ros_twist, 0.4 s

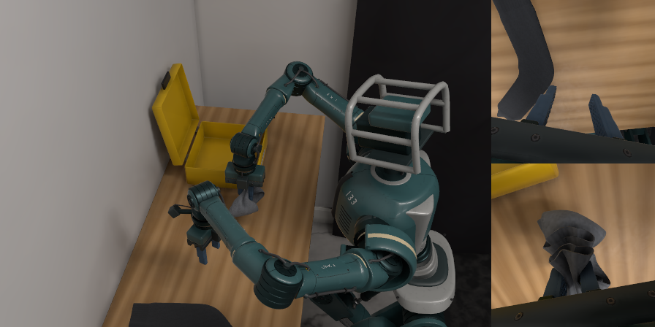R 425 -84 99, -1 -1 -100, -100 5 1, 17. L 474 192 167, 0 0 -100, -36 -93 0, 50. Base. Camera 182 1123 1355, 14 -73 -67, -99 -17 -3

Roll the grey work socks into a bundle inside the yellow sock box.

right_twist: {linear: {x: 0.062, y: -0.145, z: 0.065}, angular: {x: -0.01, y: -0.01, z: 0.71}}
right_gripper: {position: 0.009}
left_twist: {linear: {x: 0.000, y: 0.000, z: 0.000}, angular: {x: 0.00, y: 0.00, z: 0.00}}
left_gripper: {position: 0.050}
cmd_vel: {linear: {x: 0.000, y: 0.000}, angular: {z: 0.000}}
